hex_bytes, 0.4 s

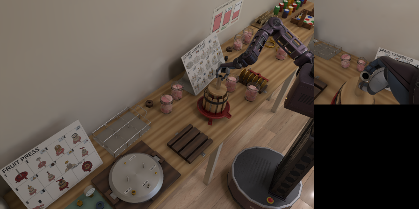R 367 1031 1160, -32 91 -28, -70 -2 71, 20, tips 13 22 104, 20 55 105, 5 55 105, -9 35 47, -18 35 42. Base. Camera 1331, 0 74 68, 100 0 0

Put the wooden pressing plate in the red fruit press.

64A7E7BA4800800800F03800800800800800800800800800800800800800800800800800800
